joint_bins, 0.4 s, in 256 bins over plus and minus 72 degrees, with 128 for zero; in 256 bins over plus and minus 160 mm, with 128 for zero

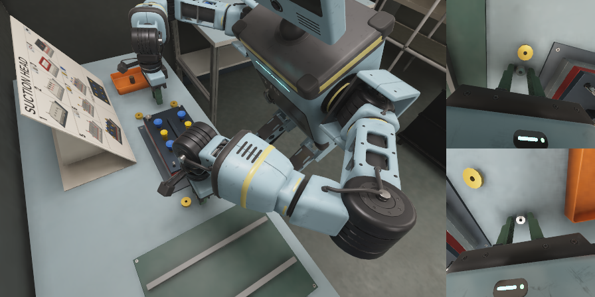R joints 127 51 -87 116 -86 94 -116, 471 -230 16, 0 0 -100, 0 -100 0, 29. L joints 138 39 -102 105 100 -84 65, 509 176 15, 0 1 -100, 0 -100 -1, 29. Torso joints 305. Base. Camera 627 440 589, -34 -50 -79, -86 50 6

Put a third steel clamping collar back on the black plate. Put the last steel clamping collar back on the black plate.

128 128 128 128 128 128 128 18 128 128 128 128 128 128 128 18 128 128 128 128
